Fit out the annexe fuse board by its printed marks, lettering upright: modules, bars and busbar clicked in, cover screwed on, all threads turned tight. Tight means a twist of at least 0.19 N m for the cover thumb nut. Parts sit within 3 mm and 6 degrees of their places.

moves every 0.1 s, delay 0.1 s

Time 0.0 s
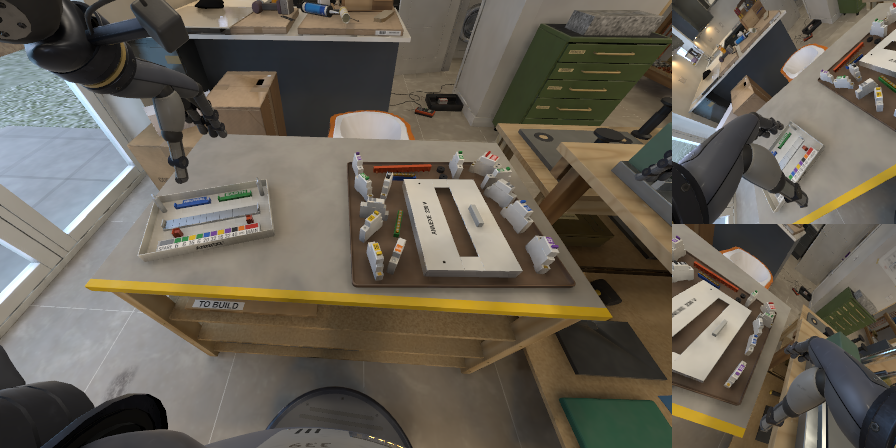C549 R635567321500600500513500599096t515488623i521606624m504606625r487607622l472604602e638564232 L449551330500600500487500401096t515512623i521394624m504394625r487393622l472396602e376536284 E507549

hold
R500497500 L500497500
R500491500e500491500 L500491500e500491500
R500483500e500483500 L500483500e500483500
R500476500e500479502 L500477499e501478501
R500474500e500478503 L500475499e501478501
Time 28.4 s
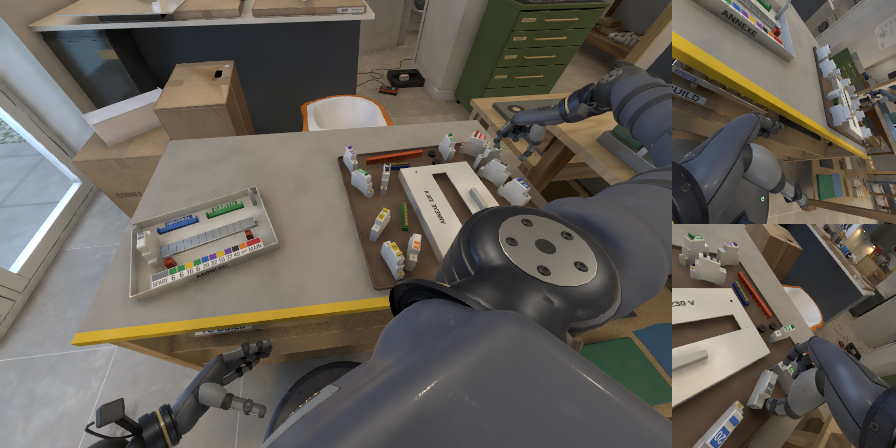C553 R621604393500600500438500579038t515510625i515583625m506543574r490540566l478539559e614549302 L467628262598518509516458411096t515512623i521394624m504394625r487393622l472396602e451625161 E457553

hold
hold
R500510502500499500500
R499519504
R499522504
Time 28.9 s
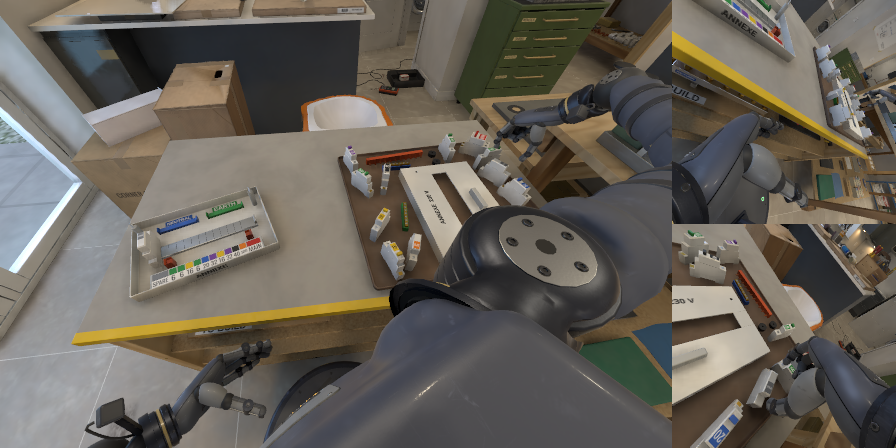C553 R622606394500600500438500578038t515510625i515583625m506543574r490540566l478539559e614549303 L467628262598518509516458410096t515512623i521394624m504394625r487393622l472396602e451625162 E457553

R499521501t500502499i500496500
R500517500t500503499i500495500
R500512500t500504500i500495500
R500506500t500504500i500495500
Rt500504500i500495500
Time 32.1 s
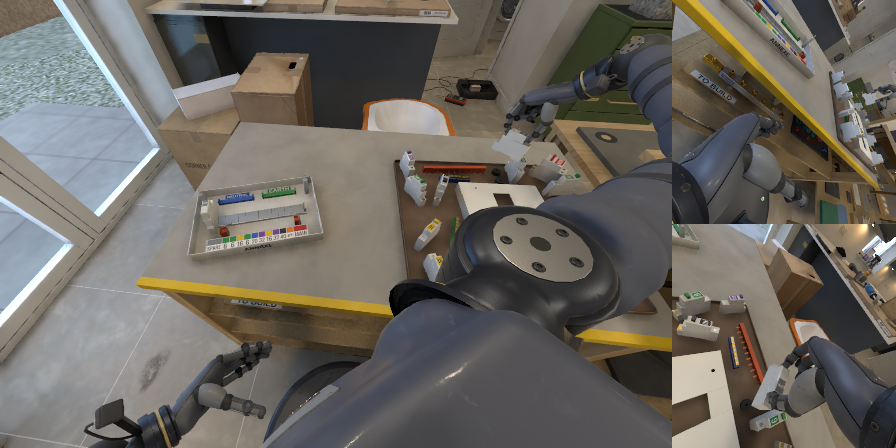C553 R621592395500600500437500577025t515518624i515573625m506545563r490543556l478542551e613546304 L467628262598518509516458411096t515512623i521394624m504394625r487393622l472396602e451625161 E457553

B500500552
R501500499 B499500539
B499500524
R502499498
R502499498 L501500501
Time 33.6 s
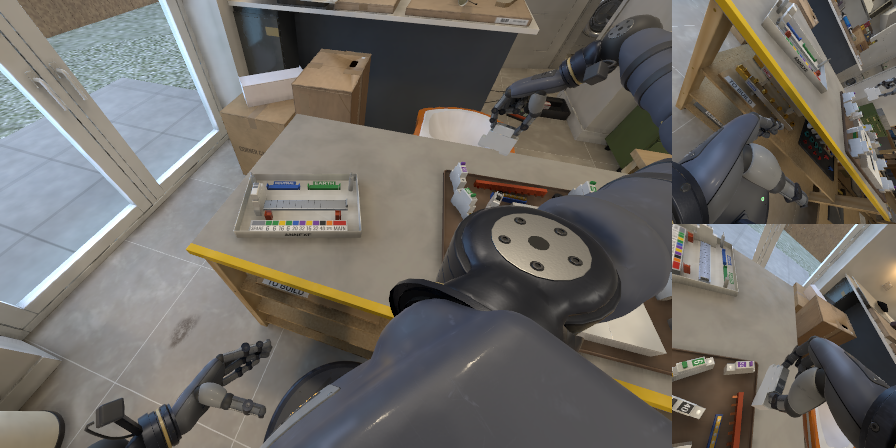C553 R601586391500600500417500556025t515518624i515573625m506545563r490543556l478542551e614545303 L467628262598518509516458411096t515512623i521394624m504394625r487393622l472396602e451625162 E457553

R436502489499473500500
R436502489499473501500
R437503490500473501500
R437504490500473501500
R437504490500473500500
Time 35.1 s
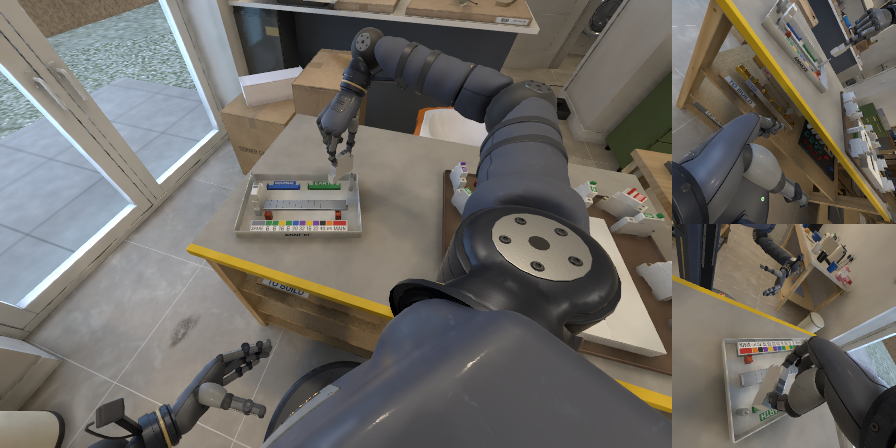C553 R496595375500600500442500419025t515518624i515573625m506545563r490543556l478542551e568552348 L467628262598518509516458411096t515512623i521394624m504394625r487393622l472396602e451625161 E457553

R438511489500474500500
R438511490500474500500
R439512490500475500500
R445513490501477500500e429502498
R454514491501481500500e438501493
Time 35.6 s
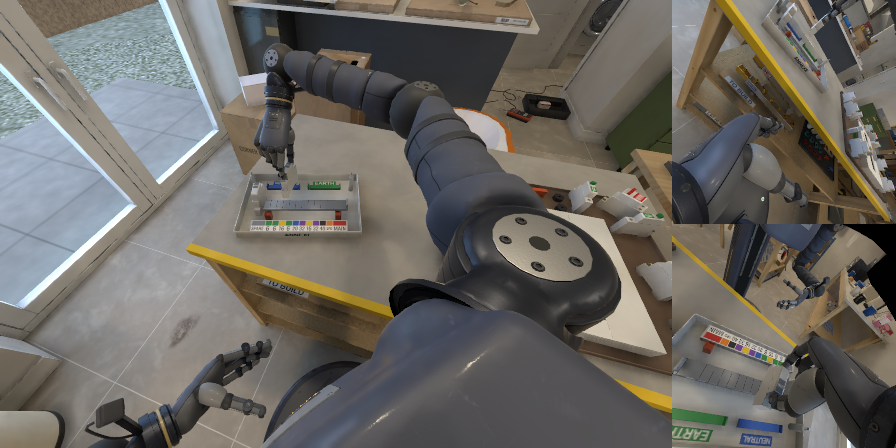C553 R464603369500600500486500401025t515518624i515573625m506545563r490543556l478542551e528556353 L467629262598518509516458411096t515512623i521394624m504394625r487393622l472396602e451625161 E457553

R468516494501487501500e456503492
R481518497500492501500
R492512499500496500500
hold
hold
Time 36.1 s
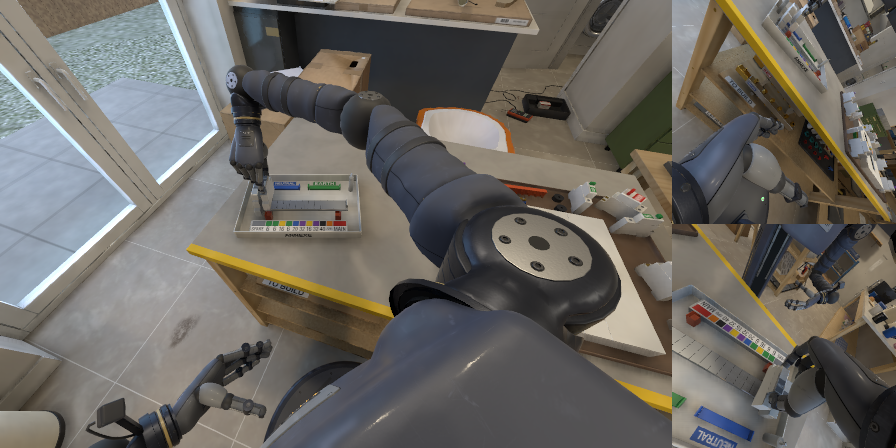C553 R454610367500600500501500400025t515518624i515573625m506545563r490543556l478542551e514558350 L467629262598518509516458411096t515512623i521394624m504394625r487393622l472396602e451625161 E457553

hold
hold
hold
R497502502501501501500
R494505503
R494508501501501501500
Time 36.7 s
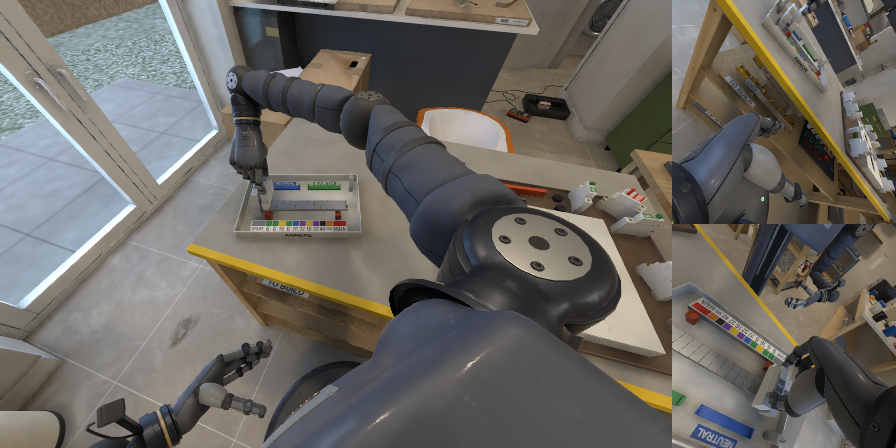C553 R452610368499600501500501400025t515518624i515573625m506545563r490543556l478542551e512558350 L467629262598518509516458411096t515512623i521394624m504394625r487393622l472396602e451625162 E457553

R496510500
R498510500
R499509500
R499508500
R500508499
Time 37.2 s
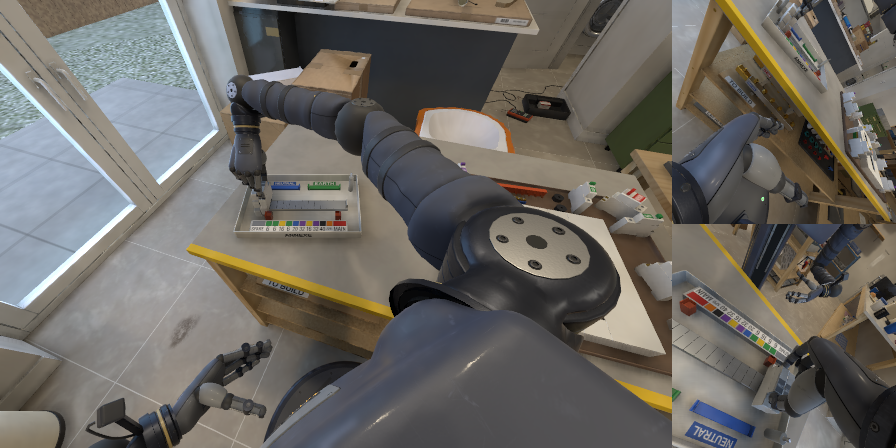C553 R451615368499600502499502400025t515518624i515573625m506545563r490543556l478542551e511560349 L467629262598518509516458411096t515512623i521394624m504394625r487393622l472396602e451625161 E457553

R500510499
R500515500
R500519500
R501519501500500499500
R501519502
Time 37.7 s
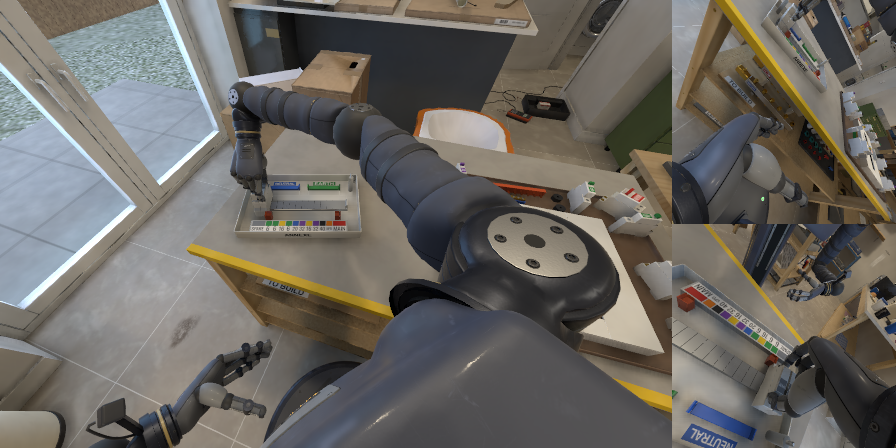C553 R450618369498600502499502400026t515517624i516572624m506545563r490543556l478542551e510562349 L466629263598518509516459410096t515512623i521394624m504394625r487393622l472396602e450625163 E457553

R501517502
R501511502
R501504502t501512498i501490499
R501501502t500504500i500496500
R500500501t500499500i500500499
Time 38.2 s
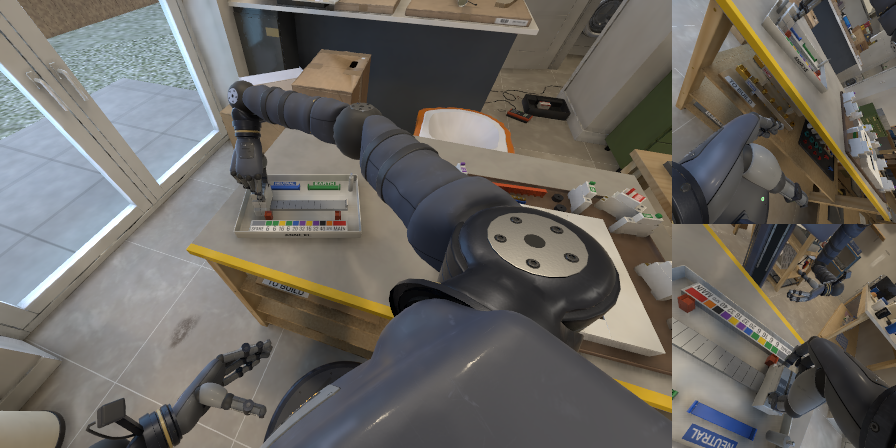C553 R451617368499600501499501400026t515517624i515573625m506545563r490543556l478542551e511562349 L467629262598518509516458411096t515512623i521394624m504394625r487393622l472396602e451625162 E457553

R500500501t500497500i500501499
R500500501t500496500i500502500
Rt500495500i500503500
Rt500495500i500508501m500499505r500498504l501499504
Rm500498507l500499503
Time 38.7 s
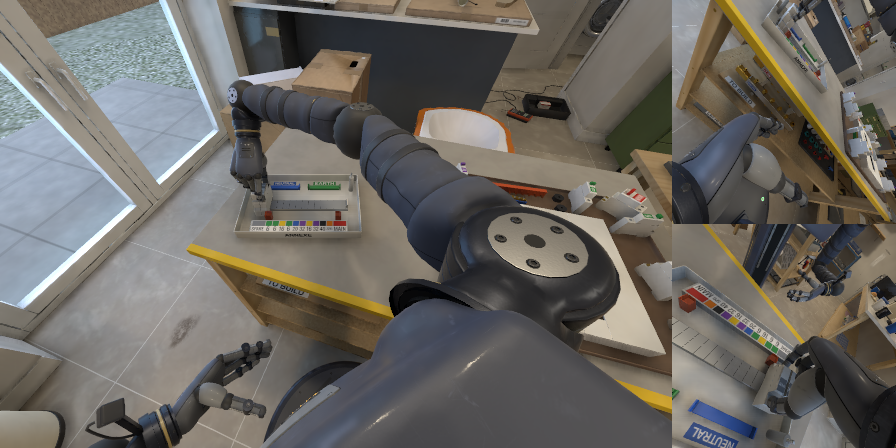C553 R451617368499600502499502400035t515511624i515578625m506544564r490543557l478541552e511562349 L467629262598518509516458411096t515512623i521394624m504394625r487393622l472396602e451625161 E457553

Rm500498507r500498507l501498506
R501498500m500500506r500499504l500500503
R504486501500502500500m500501504r500500504l500500503e509491504
R510475502500505500500m500501503r500500502l500500502e519485508
R528477506500512500500r500500502
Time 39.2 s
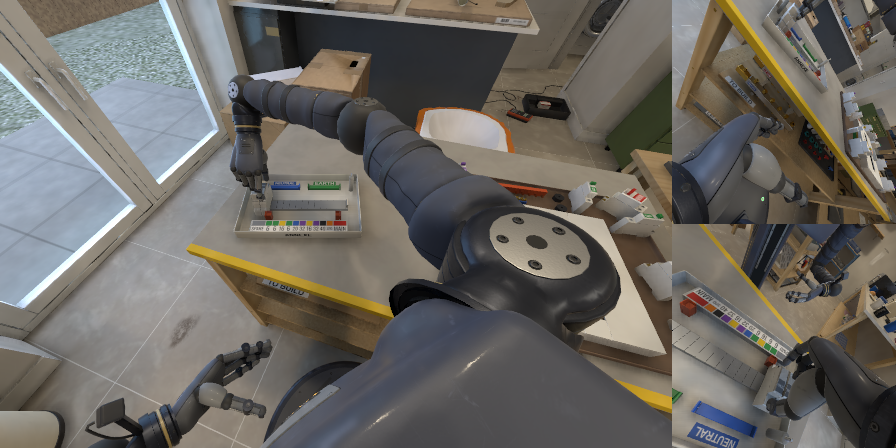C553 R453611369499600502496502400038t515510624i515583625m506543573r490541564l478540558e515558350 L467628262598518509516458411096t515512623i521394624m504394625r487393622l472396602e451625162 E457553

R547485511500520500500r500500502
R560492514499525500500l501500501
R565495514499527500500r500499501
R565496513500528500500
R565495511500529500500l500499501e575493484
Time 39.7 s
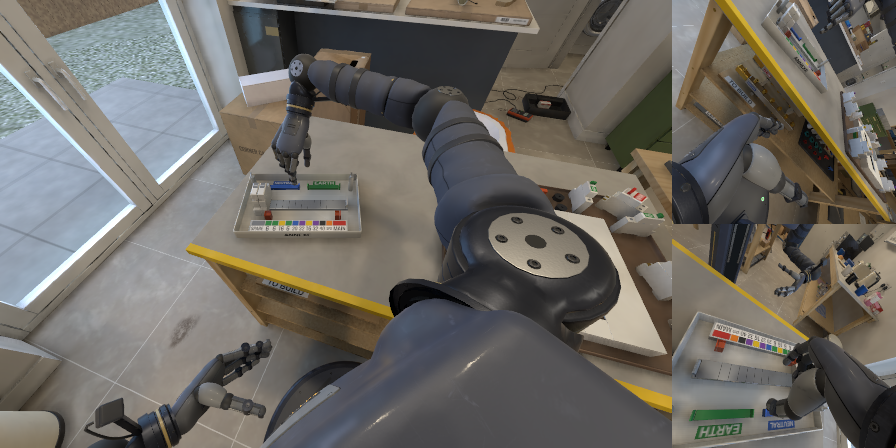C553 R481606375500600502457502410038t515510624i515583625m506543574r490540566l479540559e546558353 L467628262598518509516458411096t515512623i521394624m504394625r487393622l472396602e451625161 E457553

R565495511499529500500e569490478
R566496510499529500500e565489472
R566496509500529500500
R566496508500529500500
R566496507500530500500
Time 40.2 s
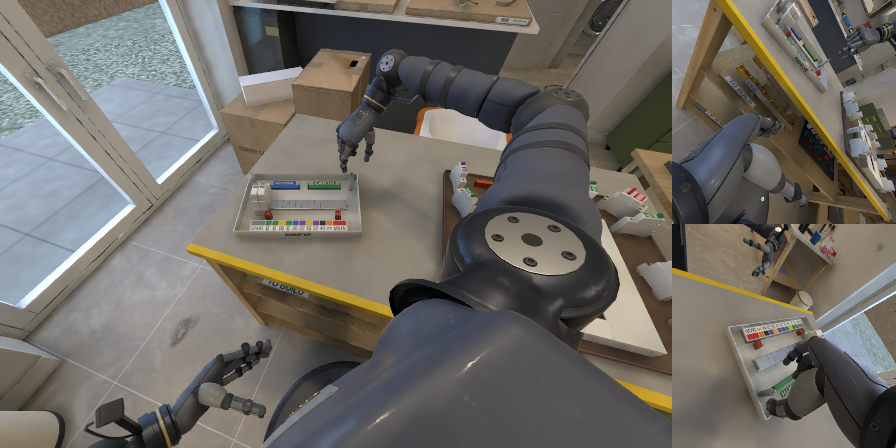C553 R521604381501600501412501452038t515510624i515583625m506543574r490540566l478539560e590551336 L467628262598518509516458411096t515512623i521394624m504394625r487393622l472396602e451625162 E457553

R566496506500530500500
R566495505500529500500
R566495504500529500500
R566496503500530500500
R566497502500530500500e522490460
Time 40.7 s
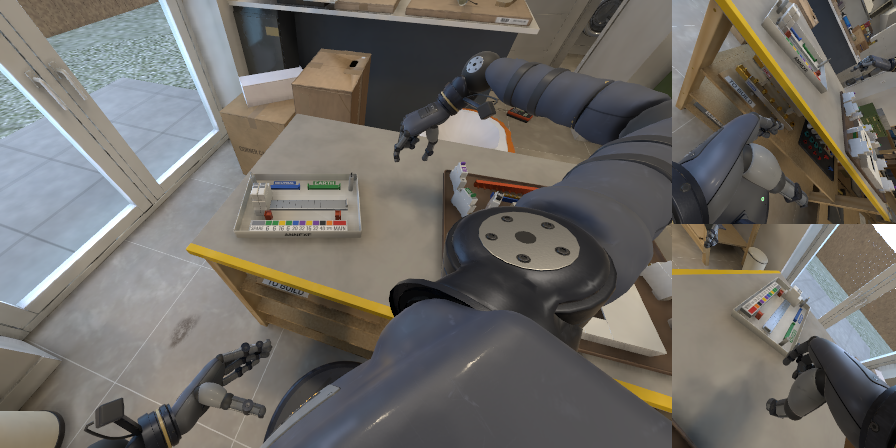C553 R557601383501600500400501507038t515510624i515583625m506543574r490540566l478539560e609543312 L467628262598518509516458411096t515512623i521394624m504394625r487393622l472396602e451625162 E457553

R566497500500530500500e519494460
R566497499500531499500
R566497498500531499500
R566497497500530500500
R566498496500530500500
